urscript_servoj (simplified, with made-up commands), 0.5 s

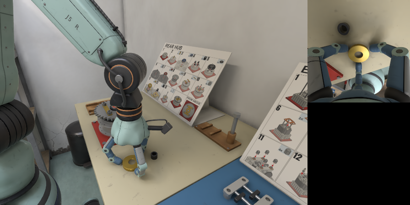R joints 35 -5 134 10 42 111, 242 -170 6, 0 0 -100, -89 -45 0, 56, tips 0 -36 138, 32 18 138, -31 18 138. Torso joints 126. Base. Camera 108 -483 345, 49 76 -42, 84 -54 1
servoj([0.6127, -0.0900, 2.3372, 0.1807, 0.7334, 1.9411])
rq_move(154)
set_thumb([0.000, -0.036, 0.138])
set_index([0.032, 0.018, 0.138])
set_middle([-0.031, 0.018, 0.138])
set_torso([0.126])
set_base([0.000, 0.000, 0.0000])

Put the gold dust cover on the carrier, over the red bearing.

servoj([0.6102, -0.0799, 2.3427, 0.1781, 0.7211, 1.9447])
rq_move(170)
set_thumb([0.000, -0.032, 0.135])
set_index([0.027, 0.016, 0.134])
set_middle([-0.027, 0.016, 0.134])
